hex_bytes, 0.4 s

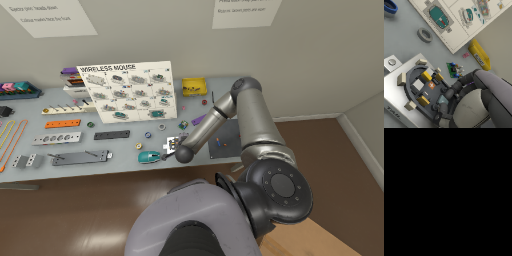R -47 666 242, -1 100 4, -4 -4 100, 4, tips 15 26 90, 15 49 92, 6 38 54, -8 36 48. Base. Head -20 64. Camera 685, 0 90 44, 100 0 0

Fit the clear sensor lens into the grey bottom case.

800800800800800800E987FF7AB81E7F485E822800800800800800800800800800800800
